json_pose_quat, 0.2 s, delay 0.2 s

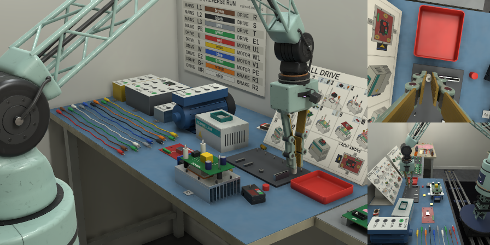R 898 100 51, 0 -7 -100, -100 2 0, 13. Base. Camera -235 -977 734, 53 78 -34, 82 -57 -3
{"arm": {"position": [0.898, 0.100, 0.051], "rotation": [0.026, 0.701, -0.712, 0.022], "gripper": 0.013}, "base": [0.000, 0.000, 0.000]}

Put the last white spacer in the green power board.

{"arm": {"position": [0.860, 0.106, 0.123], "rotation": [0.026, 0.662, -0.749, 0.022], "gripper": 0.008}}
